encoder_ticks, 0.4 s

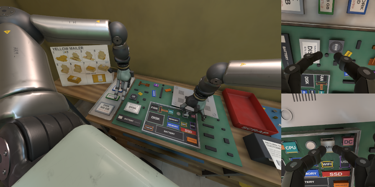R joints 120 12 -128 101 -53 23 -106, 521 -54 52, 0 2 -100, 22 -97 -2, 10, tips 0 -13 144, 23 87 140, 0 15 146, -23 87 141. L joints 136 58 -128 120 -81 20 -23, 447 332 134, 0 0 -100, 98 20 0, 21, tips 0 20 145, 23 -102 130, 0 -18 146, -23 -102 130. Torso joints 626. Base. Head 30 48. Camera 123 41 551, 58 34 -74, 50 -86 0
3412,2180,594,3192,1443,2313,844,10,0,-13,144,23,87,140,0,15,146,-23,87,141,3592,2709,587,3411,1131,2280,1790,21,0,20,145,23,-102,130,0,-18,146,-23,-102,130,626,0,0,2048,2392,2591

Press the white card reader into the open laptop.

3396,2177,590,3191,1447,2299,852,0,0,-10,143,23,87,140,0,11,145,-23,87,141,3592,2709,587,3411,1131,2280,1790,20,0,20,145,23,-104,129,0,-18,147,-23,-104,129,626,0,0,2048,2392,2591
